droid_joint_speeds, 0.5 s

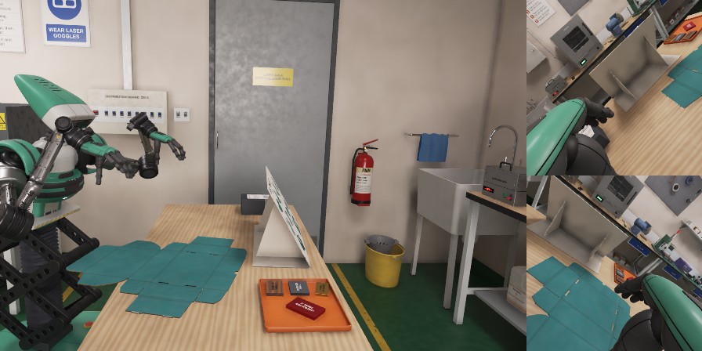R joints 62 44 -9 136 51 -111 37, 468 -212 272, 26 2 -97, 96 9 26, 96, tips 15 -12 123, 21 106 124, 4 106 125, -13 107 122, -28 104 102. L joints 67 48 -17 135 54 -107 43, 471 199 269, 25 -3 -97, -96 9 -25, 96, tips 15 12 123, 21 -106 124, 4 -106 125, -12 -107 122, -28 -104 102. Torso joints 169. Base. Camera 1178 -1344 546, -18 96 -20, 98 19 3

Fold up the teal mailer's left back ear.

[0.01, 0.00, 0.00, 0.01, 0.00, -0.01, 0.01, 0.00, 0.000, 0.000, 0.000, 0.000, 0.000, 0.000, 0.000, 0.000, 0.000, 0.000, 0.000, 0.000, 0.000, 0.000, 0.000, -0.01, 0.01, 0.01, 0.01, 0.01, 0.00, 0.00, 0.00, 0.000, 0.000, 0.000, 0.000, 0.000, 0.000, 0.000, 0.000, 0.000, 0.000, 0.000, 0.000, 0.000, 0.000, 0.000, 0.000, 0.145, -0.188, 0.009]
